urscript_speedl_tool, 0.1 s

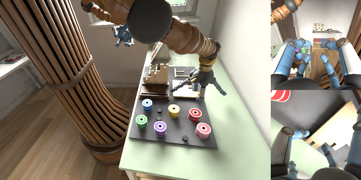R 312 571 563, 0 100 0, 18 0 98, 65, tips 0 -43 178, 146 0 157, 0 42 179, -142 0 162. L -121 294 822, -18 0 -98, -70 -71 12, 55, tips 0 38 179, 37 0 179, 0 -37 179, -37 0 179. Base. Camera 602, -7 66 75, 99 11 0

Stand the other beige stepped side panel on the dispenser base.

speedl(in_tool([0.000, 0.000, 0.000, 0.00, 0.00, 0.00]), a=5) # right
rq_move(170) # right
set_thumb([0.000, 0.000, 0.000]) # right
set_index([0.000, 0.000, 0.000]) # right
set_middle([0.000, 0.000, 0.000]) # right
set_ring([0.014, 0.000, 0.011]) # right
speedl(in_tool([0.000, 0.000, 0.000, 0.00, 0.00, 0.00]), a=5) # left
rq_move(182) # left
set_thumb([0.000, 0.000, 0.000]) # left
set_index([0.000, 0.000, 0.000]) # left
set_middle([0.000, 0.000, 0.000]) # left
set_ring([0.000, 0.000, 0.000]) # left
set_base([0.000, 0.000, 0.00])
